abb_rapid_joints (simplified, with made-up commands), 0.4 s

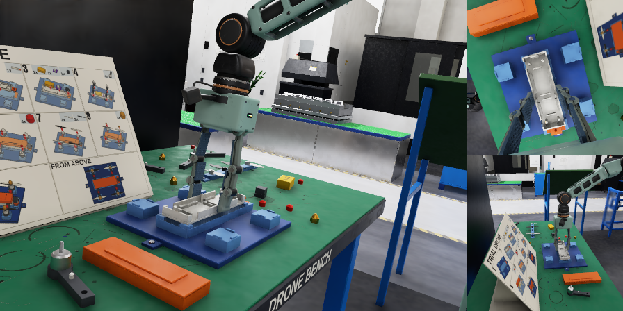R joints -15 53 31 77 -21 58 -91, 505 350 55, -9 8 -99, 67 74 0, 53. Torso joints 343. Base. Camera -220 457 287, 96 -19 -21, -16 -98 13
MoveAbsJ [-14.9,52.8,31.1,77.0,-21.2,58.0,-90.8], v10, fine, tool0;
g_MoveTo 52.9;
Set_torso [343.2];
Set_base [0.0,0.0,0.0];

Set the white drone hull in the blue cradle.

MoveAbsJ [-14.9,53.2,30.9,77.0,-21.3,57.5,-90.8], v20, fine, tool0;
g_MoveTo 45.2;
